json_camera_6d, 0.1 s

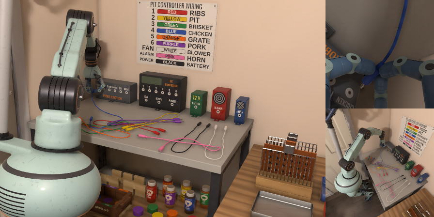R -366 -83 1814, -4 91 42, -100 -5 1, 6, tips 0 -15 132, 6 5 131, -8 6 131. Base. Camera 529, 4 -95 -30
{"arm": {"position": [-0.366, -0.083, 1.814], "rotation": [-0.030, 0.418, -0.908, -0.999, -0.049, 0.011], "gripper": 0.006, "thumb": [0.000, -0.015, 0.132], "index": [0.006, 0.005, 0.131], "middle": [-0.008, 0.006, 0.131]}, "base": [0.000, 0.000, 0.000]}

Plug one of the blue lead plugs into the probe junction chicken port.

{"arm": {"position": [-0.365, -0.084, 1.819], "rotation": [-0.032, 0.428, -0.903, -0.999, -0.049, 0.012], "gripper": 0.000, "thumb": [0.000, -0.004, 0.125], "index": [0.000, -0.004, 0.124], "middle": [-0.002, -0.005, 0.123]}, "base": [0.000, 0.000, 0.000]}
